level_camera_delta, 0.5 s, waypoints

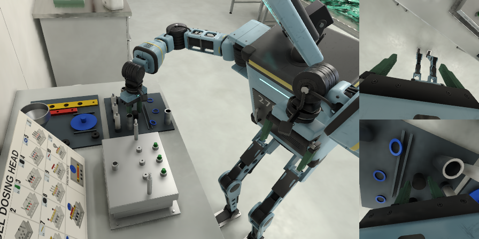R -136 774 919, -1 100 -1, -65 -1 -76, 44. L 308 490 470, 1 100 0, -57 0 82, 110. Base. Camera 1612, 6 65 75, 100 -8 0

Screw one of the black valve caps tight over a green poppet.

R501485500500500500479 L500500500 B500500500
